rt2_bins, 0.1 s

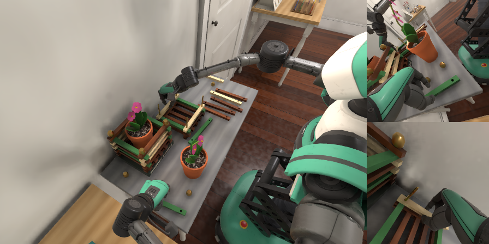R 665 77 871, 1 -1 -100, 100 9 1, 3, tips 15 33 124, 16 58 126, 7 45 63, -10 43 56, -22 42 51. L 410 414 842, -1 0 -100, -25 97 1, 11, tips 15 -29 124, 15 -65 125, 6 -43 74, -10 -40 66, -21 -39 60. Base. Camera 242 513 1514, 37 -49 -79, -80 -60 0

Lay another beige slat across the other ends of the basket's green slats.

0 128 128 128 128 128 128 255 128 120 131 127 135 131 128 128 128 128 128 128 128 128 128 128 128 128 128 128 128 226 128 128 128 128 128 128 128 128 128 128 128 128 128 128 128 128 128 128
